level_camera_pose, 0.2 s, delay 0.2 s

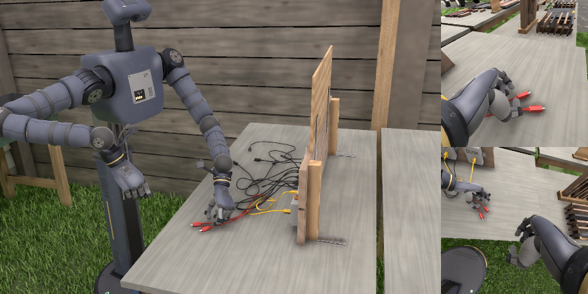R -293 636 1184, -3 91 42, 74 30 -60, 13, tips 18 27 106, 17 67 108, 6 43 74, -10 40 66, -21 39 60. L -74 803 1252, -45 87 -21, -44 -1 90, 13, tips 17 -27 106, 17 -67 108, 6 -44 74, -10 -41 66, -21 -39 60. Base. Camera 828, -2 38 92, 100 5 0
R427659546497591542574530440013t500500500i500500500m500500500r500500500l500500500 L481701563455587479456499590013t500500500i500500500m500500500r500500500l500500500 B500500500

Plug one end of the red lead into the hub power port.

R427659546497591542574531440013 L479708561455587479455498589014
